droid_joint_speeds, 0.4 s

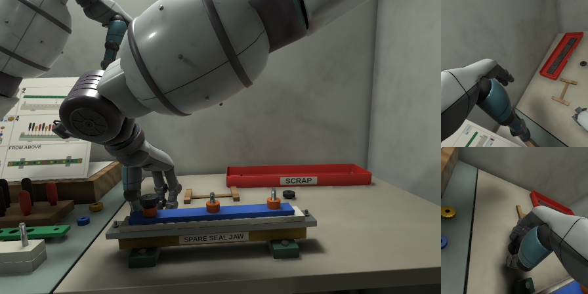R joints 128 4 -113 113 50 -81 114, 580 215 21, 1 -1 -100, 100 9 0, 38, tips 21 29 153, 34 87 155, 9 87 154. L joints 79 45 -7 119 52 -115 28, 676 360 312, 0 0 -100, -100 0 0, 119, tips 21 14 152, 30 -130 154, 6 -130 154. Torso joints 359. Base. Camera 231 -173 242, 83 53 -17, 53 -85 -3

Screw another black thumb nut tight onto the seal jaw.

[0.00, 0.00, 0.00, 0.00, 0.00, 0.00, 0.00, 0.75, 0.003, 0.011, 0.000, 0.000, -0.016, 0.000, 0.000, -0.013, 0.000, 0.00, 0.00, 0.00, 0.00, 0.00, 0.00, 0.00, 0.00, 0.000, 0.000, 0.000, 0.000, 0.000, 0.000, 0.000, 0.000, 0.000, 0.001, 0.000, 0.000, 0.000]
